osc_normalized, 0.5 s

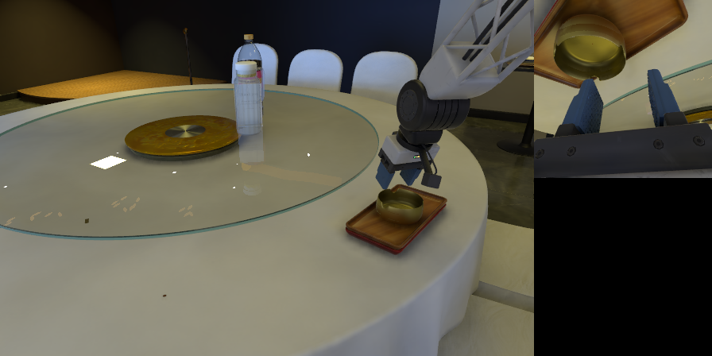R 779 53 139, 35 5 -94, -7 100 3, 51. Camera 143 469 490, 88 -18 -44, -21 -98 -3

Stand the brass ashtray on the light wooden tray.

[-0.037, -0.005, 0.098, -0.007, 0.004, 0.000, -0.98]
